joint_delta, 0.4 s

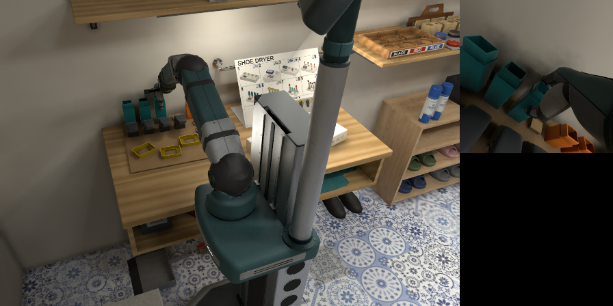R joints 89 58 66 12 5, 96 -760 900, 6 -12 -99, -5 -99 12, 30, tips 16 26 124, 24 71 125, 6 71 125. Torso joints 628. Base. Camera 332 671 1751, -29 -73 -62, -93 36 1

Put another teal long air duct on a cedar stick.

R500437493569500485t503529490i499485496m499486495 B500500500
